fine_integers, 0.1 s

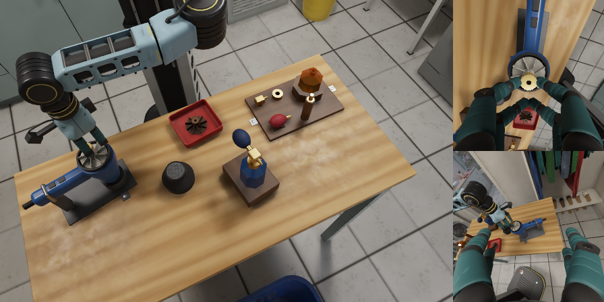R 414 -281 411, 58 56 -60, 44 -83 -34, 112, tips 19 -66 131, 19 66 131, -19 66 131, -19 -66 131. L 502 -3 198, 0 0 -100, -72 -70 0, 19, tips 19 18 132, 19 -17 131, -19 -6 128, -19 7 128. Base. Camera 833 353 824, -46 -6 -89, -7 100 -4
41409,-28103,41139,-23933,-3941,-10072,11170,1857,-6585,13116,1857,6569,13122,-1857,6569,13122,-1857,-6569,13122,50201,-256,19791,28912,-12251,75,1863,1905,1773,13171,1857,-1710,13117,-1857,-614,12810,-1857,690,12801,0,0,0

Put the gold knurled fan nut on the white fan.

41472,-28093,41119,-23947,-3937,-10052,11170,1857,-6583,13117,1857,6567,13123,-1857,6567,13123,-1857,-6567,13123,51314,319,19630,23610,-20680,41,345,1893,762,12876,1857,-402,12611,-1857,-381,12686,-1857,590,12701,3,6,-4
